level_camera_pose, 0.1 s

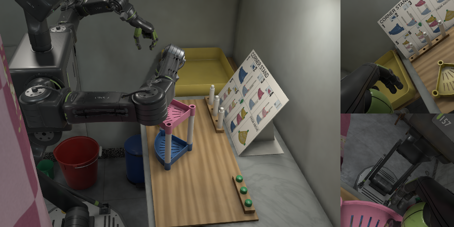R -41 744 1041, 18 98 0, -97 17 -16, 24, tips 15 27 124, 24 66 125, 6 66 125, -10 40 63, -21 39 57. L -93 667 1417, 0 100 -1, -99 0 -11, 35, tips 15 -22 124, 24 -72 126, 6 -72 125, -10 -40 66, -22 -39 59. Base. Camera 957, 1 59 81, 100 -2 0
R490686510518598500403517484024t500500500i500500500m500500500r500500500l500500500 L477667604500600499401500489035t500500500i500500500m500500500r500500500l500500500 B500500500

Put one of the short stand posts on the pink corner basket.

R490678510518598499402517489035t500494500i499505500m500506500r500500502l500500502 L484669599500600500401500489035
